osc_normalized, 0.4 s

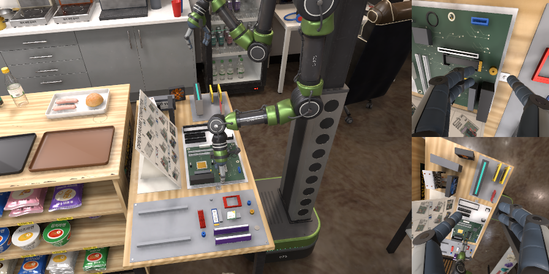R 392 -316 405, 0 0 -100, -91 -41 0, 65, tips 0 -42 145, 12 40 146, -12 40 146. L 364 204 58, 0 -19 -98, -5 98 -19, 59, tips 0 58 146, 12 -18 147, -12 -17 147. Base. Camera 487 1142 1068, -6 -75 -65, -99 11 -4

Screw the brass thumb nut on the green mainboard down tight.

[0.000, 0.000, 0.000, 0.000, 0.000, 0.000, -0.04, 0.000, 0.000, 0.000, 0.000, 0.000, 0.000, 0.000, 0.000, 0.000, -0.012, 0.044, -0.013, 0.081, 0.010, 0.046, 0.36, 0.000, -0.095, 0.002, 0.000, 0.000, 0.000, 0.000, 0.000, 0.000, 0.000, 0.000, 0.000]
